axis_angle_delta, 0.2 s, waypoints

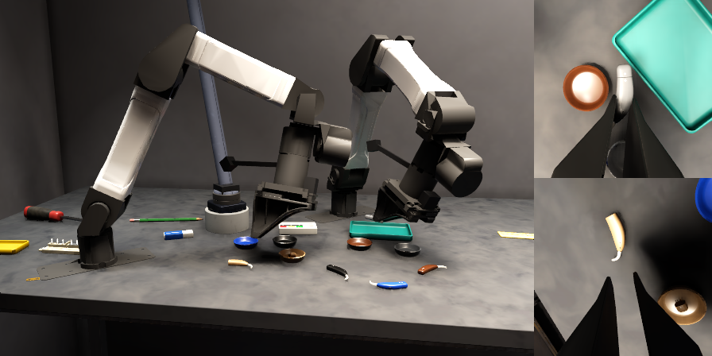R 226 -55 62, 10 -28 -96, -63 73 -28, 19. L 272 206 60, -40 -12 -91, 9 98 -17, 13. Camera 907 -462 321, -83 52 -20, 53 85 0

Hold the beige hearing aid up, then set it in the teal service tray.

right position: -0.3 -1.3 -1.1; rotation: -0.20 0.97 -0.14 8.4; gripper: 2.0
left position: -1.4 3.0 -0.2; rotation: 0.86 -0.08 -0.50 6.4; gripper: 1.0
